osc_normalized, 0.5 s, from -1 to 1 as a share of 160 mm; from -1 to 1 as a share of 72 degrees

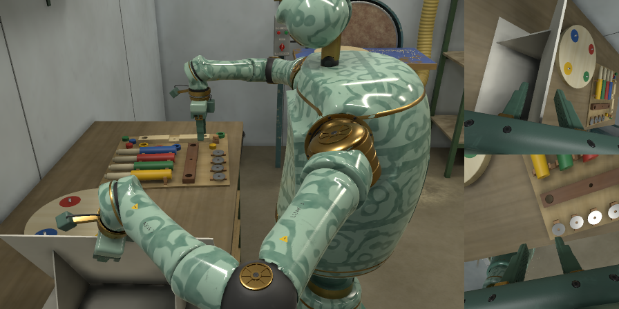R 381 -368 209, 1 0 -100, 0 -100 0, 44. L 499 231 230, 42 -46 -79, 1 -86 51, 44. Base. Camera 194 898 769, 6 -89 -45, -100 -6 -2

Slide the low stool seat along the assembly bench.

[0.000, 0.000, 0.000, 0.000, 0.000, 0.000, 0.20, -0.031, 0.038, 0.064, 0.003, -0.002, 0.001, -0.09, 0.000, 0.000, 0.000]
